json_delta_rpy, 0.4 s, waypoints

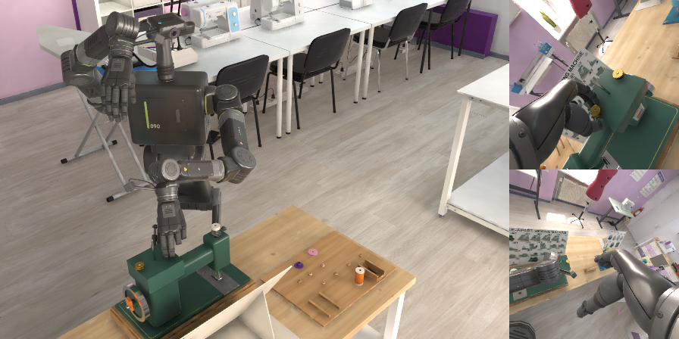R 504 8 667, 0 0 -100, 100 0 0, 96, tips 15 -12 123, 21 106 124, 4 106 125, -13 107 122, -28 104 102. L 638 112 290, 0 0 -100, -96 -28 0, 32, tips 15 -23 125, 24 -70 126, 7 -71 125, -10 -39 65, -21 -39 59. Base. Camera 1805 440 1280, -85 -5 -52, -6 100 -1

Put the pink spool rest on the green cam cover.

{"right": {"position": {"x": 0.1, "y": 0.1, "z": 0.0}, "thumb": {"thumb_x": -0.1, "thumb_y": 0.1, "thumb_z": 0.0}}, "left": {"position": {"x": 0.5, "y": -0.3, "z": 21.6}, "thumb": {"thumb_x": -0.2, "thumb_y": -0.2, "thumb_z": 0.0}, "index": {"index_x": 0.0, "index_y": 0.1, "index_z": 0.0}, "middle": {"middle_x": 0.0, "middle_y": 0.1, "middle_z": 0.0}, "ring": {"ring_x": 0.0, "ring_y": -1.0, "ring_z": 1.0}, "little": {"little_x": 0.7, "little_y": 0.0, "little_z": 0.7}}, "base": {"forward": -0.1, "left": 0.2, "turn_left": 0.0}}
